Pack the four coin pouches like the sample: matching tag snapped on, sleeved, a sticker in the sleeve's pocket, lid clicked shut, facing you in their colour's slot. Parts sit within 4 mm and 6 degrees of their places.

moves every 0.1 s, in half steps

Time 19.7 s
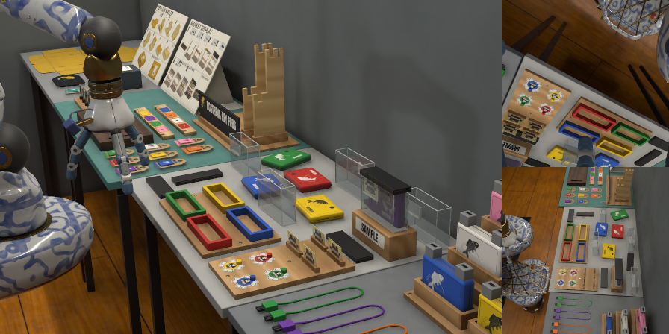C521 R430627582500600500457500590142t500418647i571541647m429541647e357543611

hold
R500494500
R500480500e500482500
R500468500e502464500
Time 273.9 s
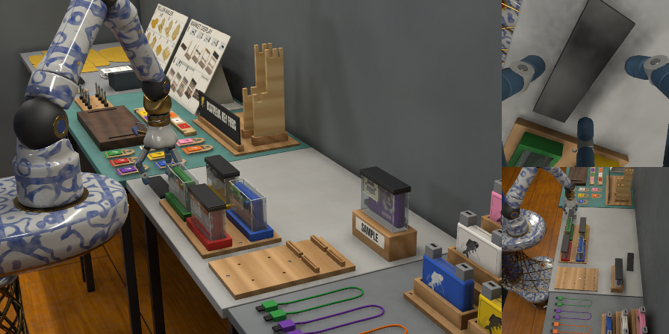C521 R431688732501600500592499539080t500452646i541524647m459524647e408559691

R500520498
R501516496
R501512496
R500508498
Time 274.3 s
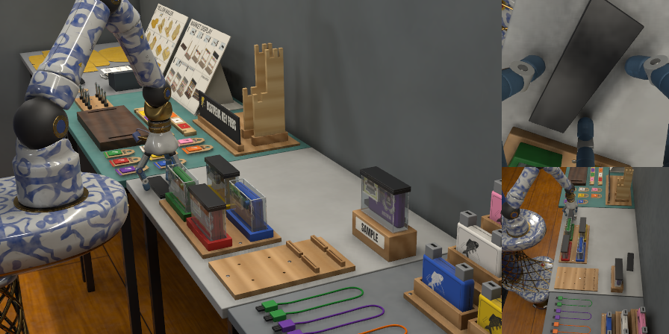C521 R432692731500600500592500539080t500452646i541524647m459524647e409562692

hold
hold
Rt500506500i495497500m505497500
R498500502t500511500i490494500m510494500
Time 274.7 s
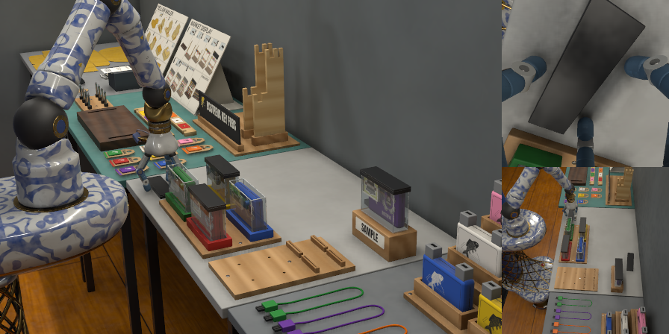C521 R432692732501600500592499539075t500455646i539523647m460523647e409562692

Rt500512500i490494500m510494500
R498502502t500512500i490494500m510494500
R498502502t500511500i490494500m510494500
R498498502t500505498i492495497m509495497
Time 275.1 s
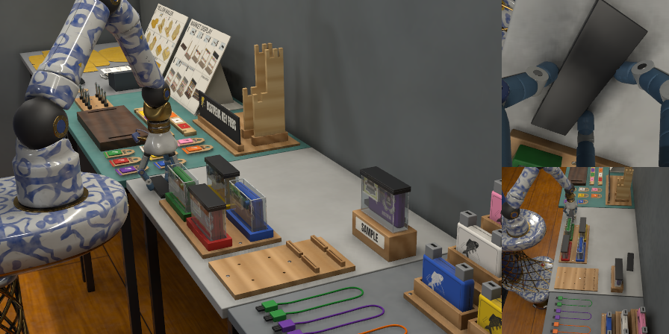C521 R431692732501600500592499539056t500465647i530519647m469519647e409562693

R498480502t500512495i483489493m517489493
R498452500t500519492i479485489m522485489
R501420496t500521493i484486493m516487493
R503396492t500523492i486486493m514487493
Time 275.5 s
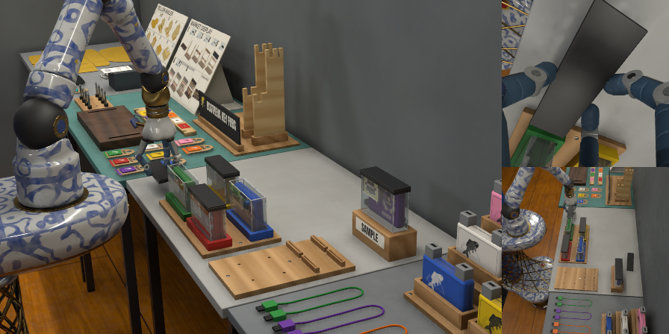C521 R431682732501600500592499539041t500464646i518516642m482516643e406556687

R510388479498500500500t500523493i488487494m512487494
R517390462498500498500
R529406440499500496500
R538426419497500493500
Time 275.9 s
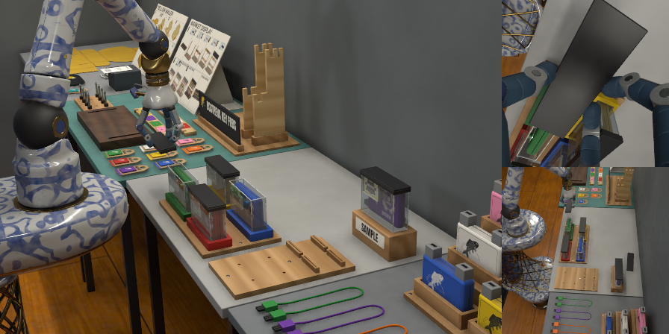C521 R436657721503600500592497539038t500464647i515516642m485516642e400544670

R543456402497500493500
R547486394497500493500
R546510396495500493500
R541528406495500493500
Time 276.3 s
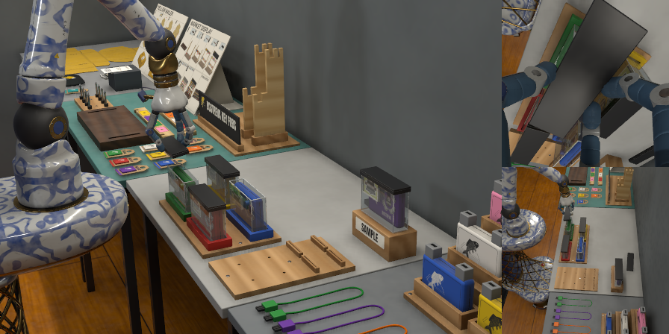C521 R445654701508600499592493539038t500464647i515516642m485516642e397539657

R530532430497500493500
R519528459
R507518481
hold
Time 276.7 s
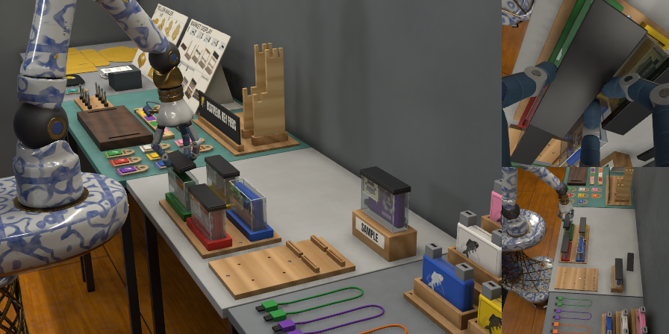C521 R450660691510599498592491539037t500464647i515516642m485516642e399539656

R500500498
hold
R500502500
R500510500498500500500
R502520500496502499500
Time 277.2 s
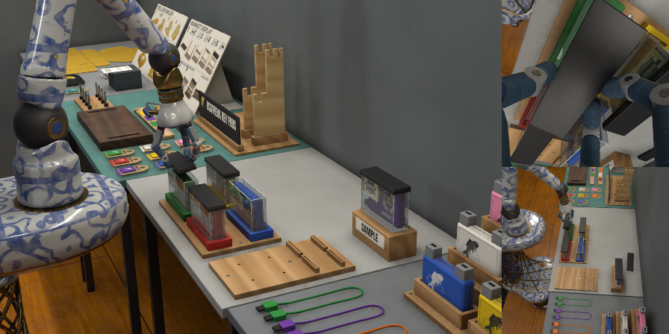C521 R450661691511599498591491539037t500464647i515516642m485516642e400539657

R502520500
R500514500
R505508497
R511504498500500502500
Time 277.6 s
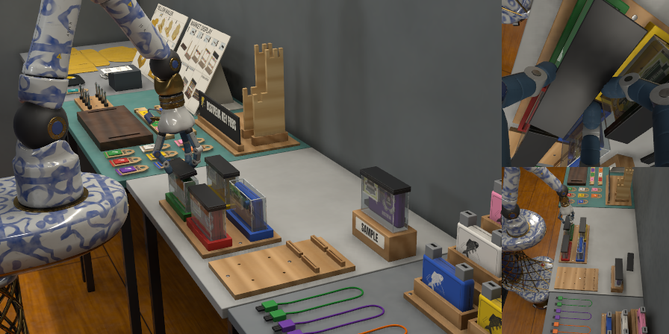C521 R450665690511599496592491539037t500464647i515516642m485516642e402541660

R511504498500500510500e516508511
R508506499501500520500
R506508501500498524500
R506510501498500522500
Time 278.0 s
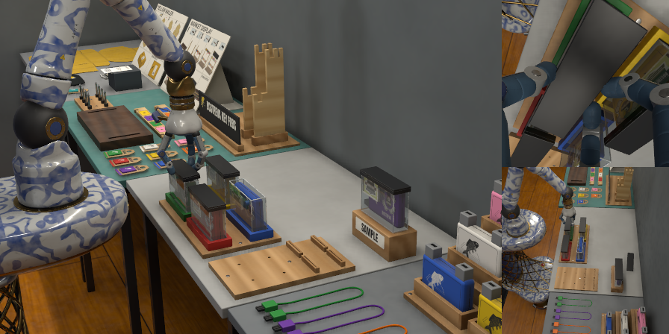C521 R452666690498600496592503539037t500464647i515516642m485516642e408543662

R504506501500500512500
R502504500499500504500
R502502498
R504502499500500500500
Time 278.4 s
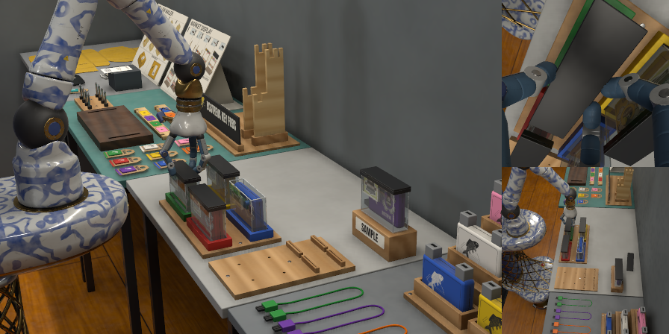C521 R452667690492600495592509539037t500464647i514516642m486516642e411545664

R502504498
R500506498
hold
hold
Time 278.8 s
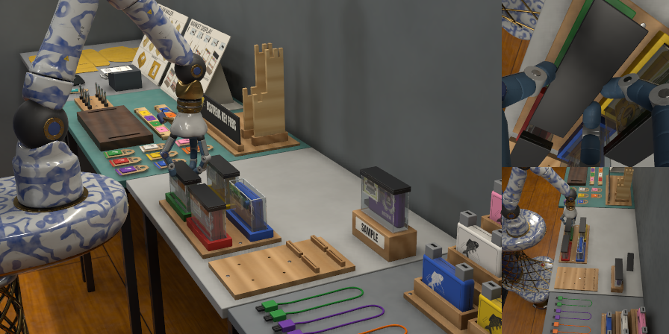C521 R452668690492600495592509539037t500463647i514516642m486516642e412545664

R502500500t500517495i493492497m507492497
Rt500506499i498497499m502497499
Rt500499500i501500500m499500500
Rt500499500
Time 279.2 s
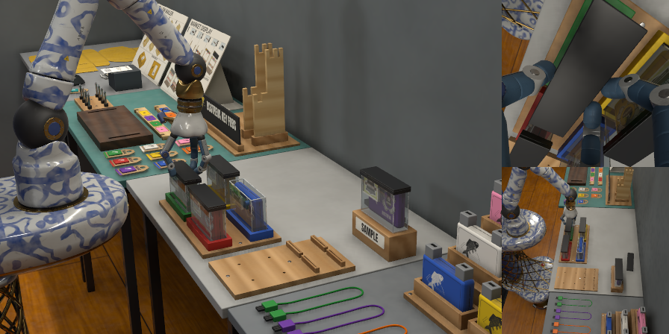C521 R453668690492600495592509539040t500461647i515517642m485517642e412545664

Rt500499500i502500500m498500500
Rt500499500i503501500m498501500
Rt500495499i509503501m491503501
Rt500489499i519506503m481506503
R500498500t500491500i518505504m481505504
